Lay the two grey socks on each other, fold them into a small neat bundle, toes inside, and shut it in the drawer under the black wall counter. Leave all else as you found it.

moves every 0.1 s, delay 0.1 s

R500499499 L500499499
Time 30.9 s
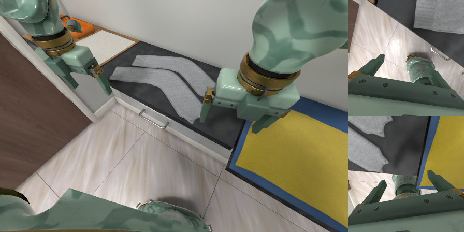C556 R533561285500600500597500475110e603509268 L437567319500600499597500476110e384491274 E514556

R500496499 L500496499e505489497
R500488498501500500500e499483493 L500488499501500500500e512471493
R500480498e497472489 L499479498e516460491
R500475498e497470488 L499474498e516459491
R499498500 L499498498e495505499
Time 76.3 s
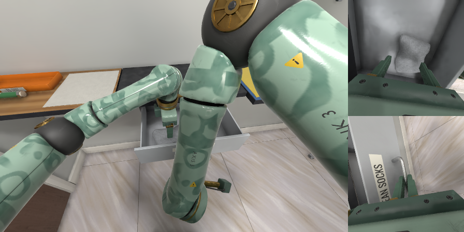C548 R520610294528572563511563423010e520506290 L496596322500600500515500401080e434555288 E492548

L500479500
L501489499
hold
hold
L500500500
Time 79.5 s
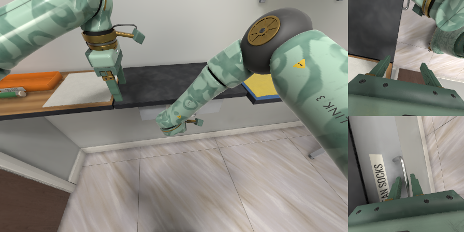C548 R513609348528566570510570430029e541515302 L459558328500600500515500401080e407525283 E492548

R500495492
R497492490500500500504
R494485483
R492478476500500500504
R490474473
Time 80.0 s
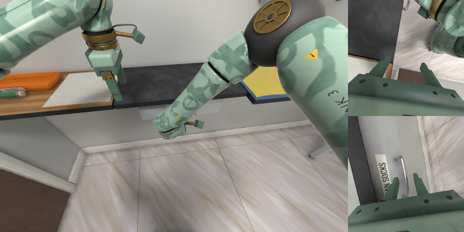C548 R511602340527566570510571430042e539509300 L459558328500600500515500401080e407525283 E492548

R489474473
R492479478
R495486484
R497493492
R499497498500500500503
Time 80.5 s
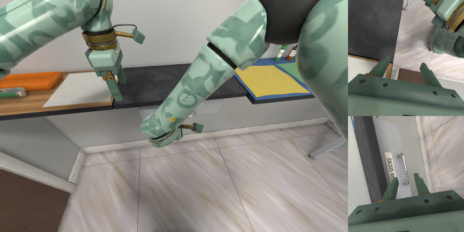C548 R507593330527566570511571430042e537501295 L459558328500600500515500401080e407525283 E492548

hold
hold
hold
R500500499
hold
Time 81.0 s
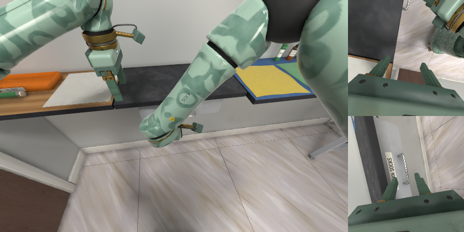C548 R507593330527566570511571430045e537501295 L459558328500600500515500401080e407525283 E492548

hold
hold
hold
hold
hold
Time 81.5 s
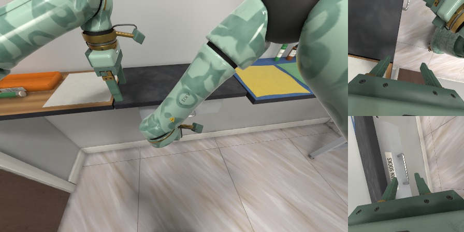C548 R507593330527566570511571430045e537501295 L459558328500600500515500401080e407525283 E492548

done
